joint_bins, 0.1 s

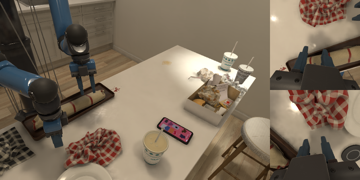R joints -11 31 71 -2 -100 -56, 621 -122 992, 5 -2 -100, 92 -40 6, 32. L joints -19 19 107 -2 -110 -13, 552 62 1087, 28 -6 -96, -50 -86 -9, 37. Torso joints 808. Base. Camera 1054 -239 1560, -50 60 -63, 72 69 9

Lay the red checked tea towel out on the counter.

129 131 118 129 133 124 87 128 128 128 128 128 128 99 128 128 128 128
